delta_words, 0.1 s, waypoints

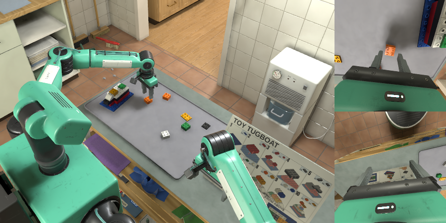R 145 903 540, 0 100 0, -69 0 72, 110. L -89 1099 1180, 0 100 0, -64 1 77, 44. Base. Camera 1158, 1 72 69, 100 -1 0

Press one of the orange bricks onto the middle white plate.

R right 0 tipaway 0 L right 1 tipaway 0 B501500500
